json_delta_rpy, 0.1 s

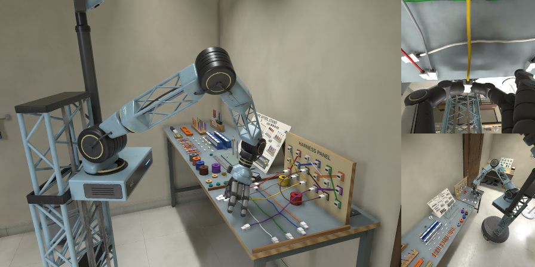R 525 179 46, -38 -18 -91, 31 -95 6, 11, tips 0 -19 156, 30 107 171, 0 15 160, -30 104 171. Base. Camera 555 -996 719, -12 95 -29, 99 11 -4

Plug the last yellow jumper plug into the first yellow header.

{"arm": {"grip": 0.00, "thumb": {"thumb_x": 0.0, "thumb_y": -3.0, "thumb_z": 2.0}, "middle": {"middle_x": 0.0, "middle_y": 5.0, "middle_z": 4.0}, "ring": {"ring_x": 0.0, "ring_y": -3.5, "ring_z": 0.6}}}
